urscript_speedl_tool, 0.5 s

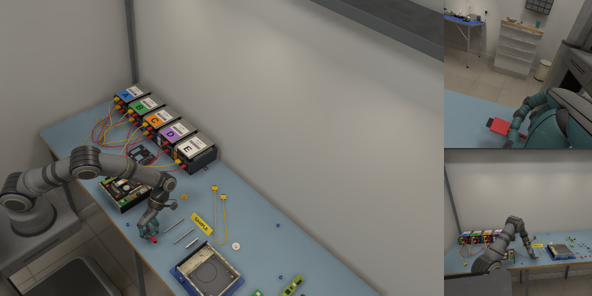R -146 1183 661, 23 88 -42, -87 -1 -50, 0, tips 16 30 91, 18 41 92, 6 38 55. Base. Camera 1203, 7 72 70, 99 -10 0

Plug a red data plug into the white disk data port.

speedl(in_tool([0.002, -0.042, 0.000, 0.53, 0.00, -0.98]), a=5)
rq_move(255)
set_thumb([0.000, 0.000, 0.000])
set_index([0.000, 0.000, 0.000])
set_middle([0.000, 0.000, 0.000])
set_base([0.000, 0.000, 0.000])
